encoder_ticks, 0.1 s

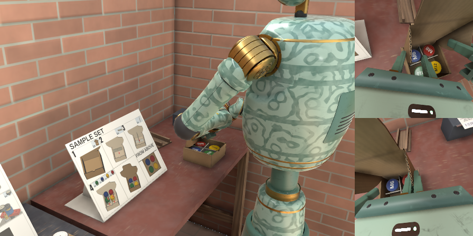R joints 58 34 -109 96 6 -59 -64, 483 -123 133, 75 21 -63, 27 -96 0, 3. L joints 38 16 -85 93 15 -79 -79, 438 -3 132, 70 -15 -70, -21 -98 0, 41. Torso joints 487. Base. Camera -507 1050 784, 67 -65 -37, -69 -72 1
2706,2438,811,3142,2116,1376,1321,3,2478,2232,1081,3101,2216,1145,1153,41,487,0,0,2048

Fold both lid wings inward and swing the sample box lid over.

2609,2423,851,3114,1972,1305,1441,4,2482,2239,1051,3101,2192,1195,1135,40,487,0,0,2048
